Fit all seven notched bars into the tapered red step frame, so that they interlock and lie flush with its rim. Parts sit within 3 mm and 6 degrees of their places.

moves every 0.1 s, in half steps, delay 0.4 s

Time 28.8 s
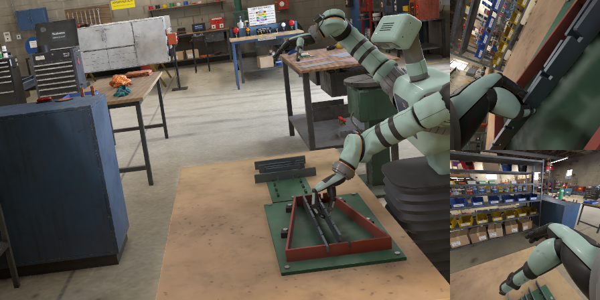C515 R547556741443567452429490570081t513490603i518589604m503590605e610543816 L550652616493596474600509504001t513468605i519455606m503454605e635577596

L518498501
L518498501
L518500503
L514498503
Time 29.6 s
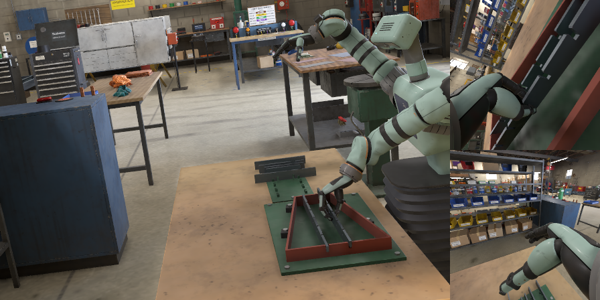C515 R547556741443567452429490570081t513490603i518589604m503590605e610543816 L555654616493596474599509505001t513468605i519455606m503454605e637574597

L504504503
L504506503
L502506502
Lt503484494i495514494m501508497
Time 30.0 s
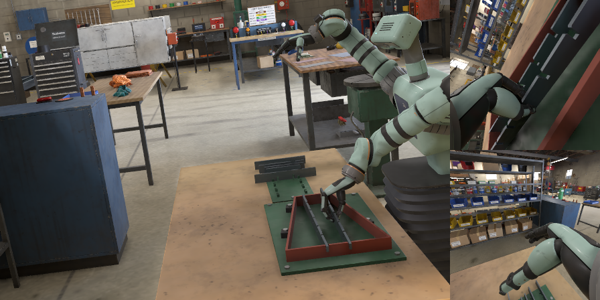C515 R547556741443567452429490570081t513490603i518589604m503590605e610543816 L557655616493596474599509505001t513467605i519454606m502453605e637573597

hold
hold
Li499513494
L504498501t502487495i500509496m501505497
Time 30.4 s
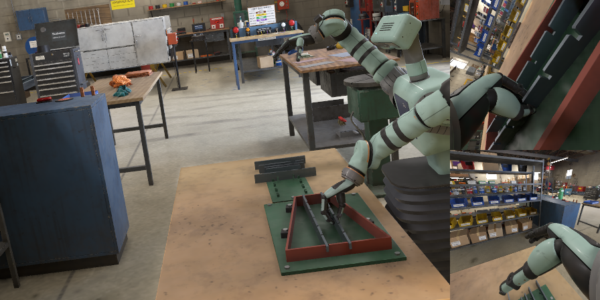C515 R547556741443567452429490570081t513490603i518589604m503590605e610543816 L556657616493596474600508505001t513468605i521455606m503453605e636575596

Lt501495499i501503499m500502499
Lt500501500i501499500m500499500
Li500499500m500499500
Lt500502500i500499500m500498500
Lt500502500i500498500m500498500
Lt500506500i500494500m500494500
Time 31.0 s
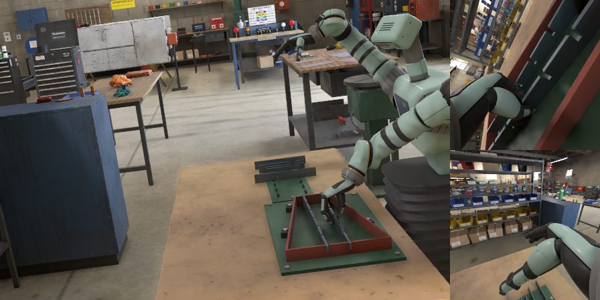C515 R547556741443567452429490570081t513490603i518589604m503590605e610543816 L556657616493596474600509505004t513469605i517453606m503452606e636575596

Li500493500
Li501495500m500497500
hold
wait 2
L502492502
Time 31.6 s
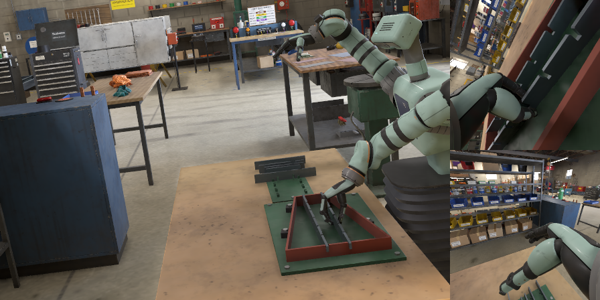C515 R547556741443567452429490570081t513490603i518589604m503590605e610543816 L556657616493596474600509505014t513474605i516448606m503447605e636575596

L502476502
L502456502500502500500
L502434513500506500500
L498424530498510502500
L493446558498522502500
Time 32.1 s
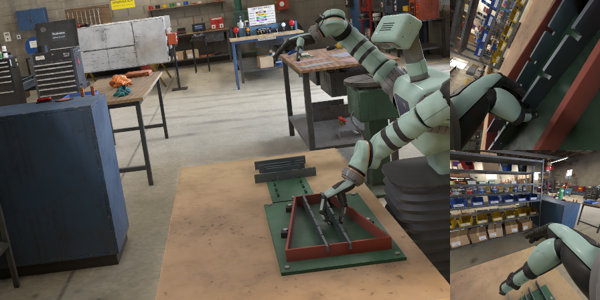C515 R547556741443567452429490570081t513490603i518589604m503590605e610543816 L556657616493596474600509505017t513476605i517446606m503446605e636575596

L489478579498532502500
L488494589495536503500
L487498591497538504500
L487498593497538504500
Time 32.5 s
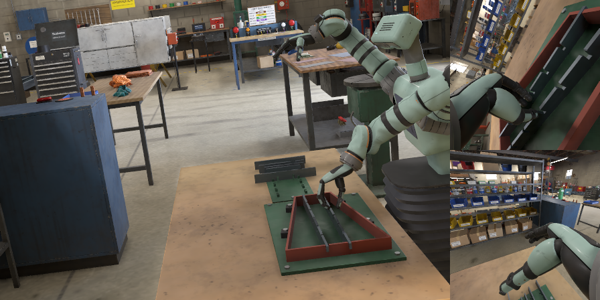C515 R547556741443567452429490570081t513490603i518589604m503590605e610543816 L556644619491596474600509501017t513476605i517446606m503446605e640566600

L487498593497538504500
L489498594497538504500
L487496593497538504500
L487496593497538504500
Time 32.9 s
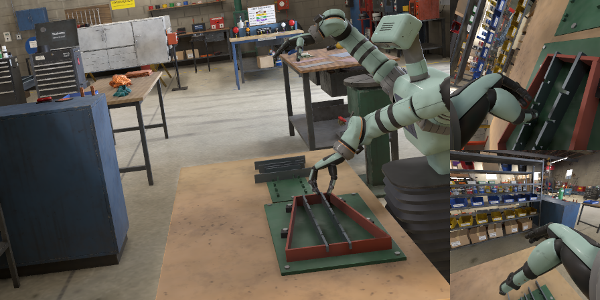C515 R547556741443567452429490570081t513490603i518589604m503590605e610543816 L552642638483595474596510475017t513476605i517446606m503446605e635577596

L487498593497538504500
L487498593497538504500
L487496593497536504500
L487496591497536504500
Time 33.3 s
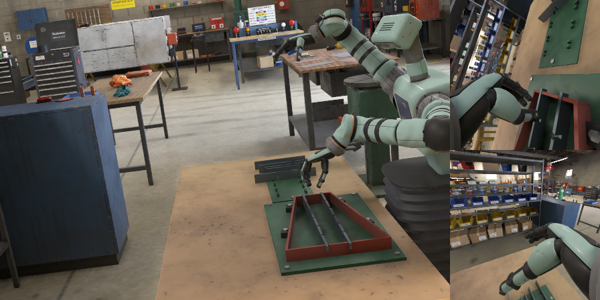C515 R547556741443567452429490570081t513490603i518589604m503590605e610543816 L549642658474594478585511448017t513476605i517446606m503446605e622600594

L487496591497538504500
L487496591497538504500
L487496591497538504500
L487498591497536504500
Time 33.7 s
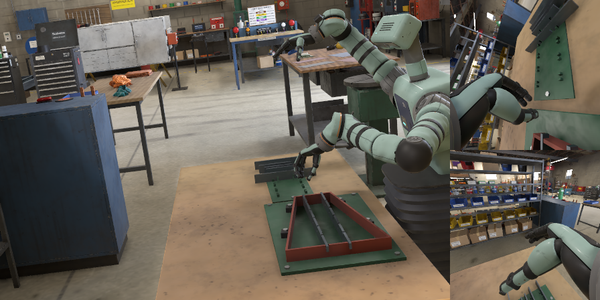C515 R547556741443567452429490570081t513490603i518589604m503590605e610543816 L545642678467593484566511426017t513476605i517446606m503446605e606613602

L487498591497536504500
L486496589497538504500
L486498589499536504500
L486506589499532504500
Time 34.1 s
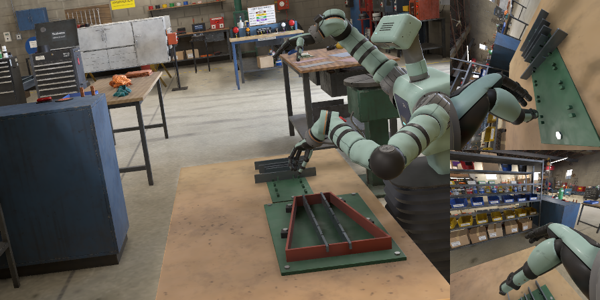C515 R547556741443567452429490570081t513490603i518589604m503590605e610543816 L541642699461592492542510410017t513476605i517446606m503446605e593619614

L487514583500526502500
L490518565500516502500
L494518542
L497512518
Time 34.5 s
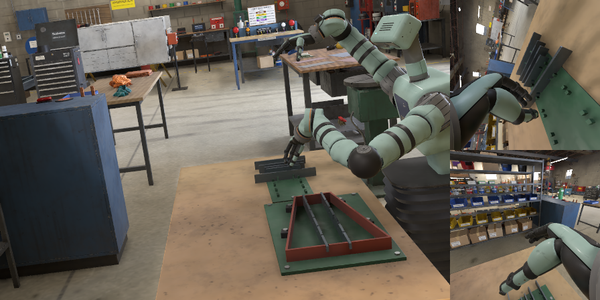C515 R547556742443567452429490570081t513490603i518589604m503590605e610543816 L538642719458591501515508401017t513476605i517446606m503446605e582621629

hold
hold
L502496498500500500500
hold
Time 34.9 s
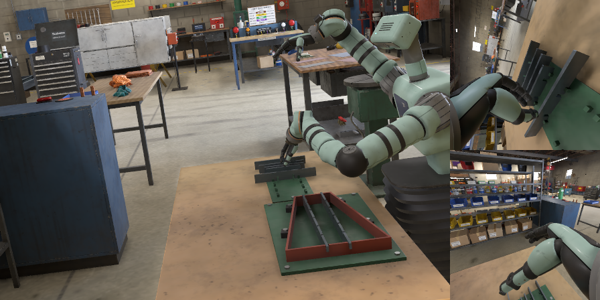C515 R547556742443567452429490570081t513490603i518589604m503590605e610543816 L535646734458590505502506400017t513476605i517446606m503446605e577624642

hold
hold
hold
hold
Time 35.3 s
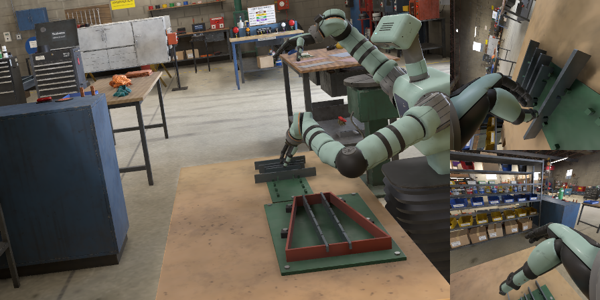C515 R547556742443567452429490570081t513490603i518589604m503590605e610543816 L535647734458590505502507400017t513476605i517446606m503446605e577625643

L500496498
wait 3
L504510501
L504524499
L502528498
L502528500
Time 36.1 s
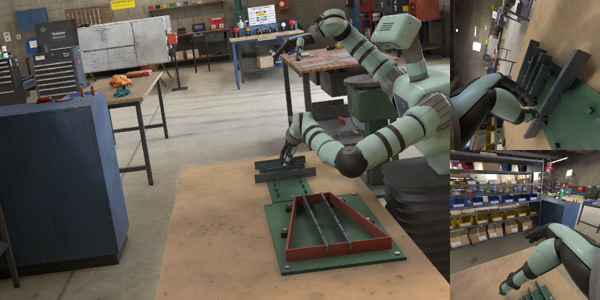C515 R547556742443567452429490570081t513490603i518589604m503590605e610543816 L535647734458590505502507400017t513476605i517446606m503446605e577624642

L502526500
L502522498
L502510498
hold
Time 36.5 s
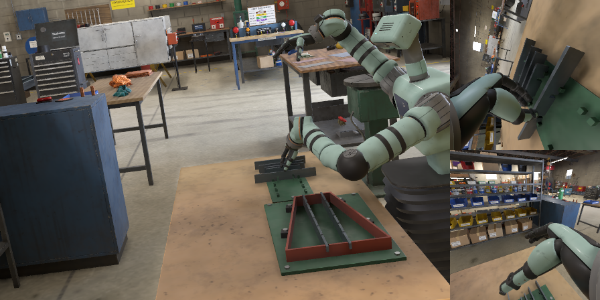C515 R547556742443567452429490570081t513490603i518589604m503590605e610543816 L535652734458590505502507400017t513476605i517446606m503446605e578627642

hold
Lt500492500i500507500m500506500
hold
Lt500492499i500508499m500506499
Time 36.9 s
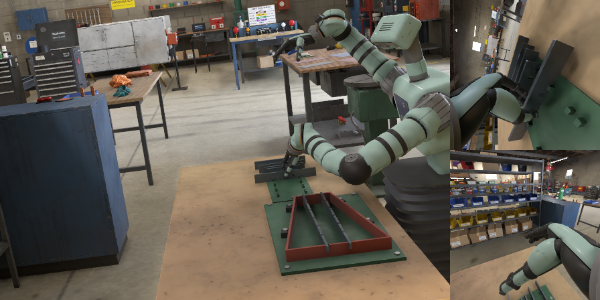C515 R547556742443567452429490570081t513490603i518589604m503590605e610543816 L535656734458590505502507400017t513476605i517446606m503446605e579630642

Lt500493499i500508499m500506499
Lt500495498i500504498m500502499
Lt501489496i500507497m501502499
L502498500t502483493i499510495m501504498
Lt502483493m501505497
